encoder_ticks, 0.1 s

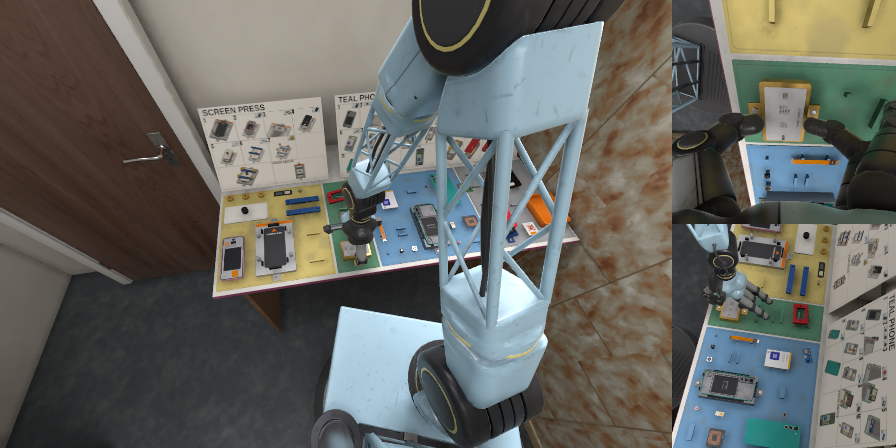R joints -29 27 3 138 -5 15 18, 422 220 34, 0 0 -100, 95 31 0, 49, tips 0 -37 159, 30 125 157, 0 35 161, -30 125 157. Torso joints 530. Camera 9 215 816, 53 9 -84, 17 -99 0
1719,2352,2078,3622,1995,2220,2248,49,0,-37,159,30,125,157,0,35,161,-30,125,157,530

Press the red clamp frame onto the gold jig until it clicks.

1722,2334,2082,3621,1997,2238,2246,49,0,-37,159,30,125,157,0,35,161,-30,124,157,530
